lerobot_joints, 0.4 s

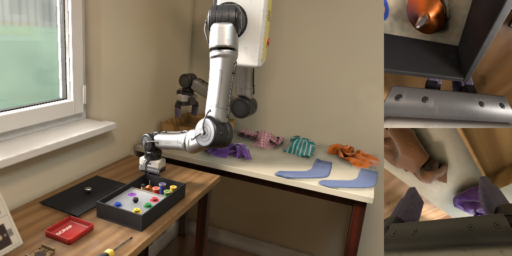R joints -12 -5 18 123 0 -110 20, 291 -312 198, 0 0 -100, -62 -78 -1, 94. L joints -5 16 -32 89 11 -76 110, 299 166 13, 0 0 -100, 98 -21 0, 19. Torso joints 621. Base. Camera -171 1535 638, 22 -94 -26, -97 -24 6
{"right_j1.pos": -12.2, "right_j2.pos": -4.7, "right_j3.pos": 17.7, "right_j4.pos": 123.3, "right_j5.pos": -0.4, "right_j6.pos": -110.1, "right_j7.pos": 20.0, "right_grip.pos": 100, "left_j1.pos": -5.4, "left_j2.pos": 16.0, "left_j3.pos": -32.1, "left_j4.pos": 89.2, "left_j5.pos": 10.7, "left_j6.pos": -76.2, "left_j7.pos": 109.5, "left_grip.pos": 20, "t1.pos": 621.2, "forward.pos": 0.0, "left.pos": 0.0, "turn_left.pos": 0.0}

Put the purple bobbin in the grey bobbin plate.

{"right_j1.pos": -12.2, "right_j2.pos": -4.8, "right_j3.pos": 17.7, "right_j4.pos": 123.3, "right_j5.pos": -0.4, "right_j6.pos": -110.0, "right_j7.pos": 20.0, "right_grip.pos": 100, "left_j1.pos": -5.9, "left_j2.pos": 16.6, "left_j3.pos": -31.7, "left_j4.pos": 93.0, "left_j5.pos": 10.9, "left_j6.pos": -79.2, "left_j7.pos": 109.9, "left_grip.pos": 0, "t1.pos": 621.3, "forward.pos": 0.1, "left.pos": 0.0, "turn_left.pos": 0.0}
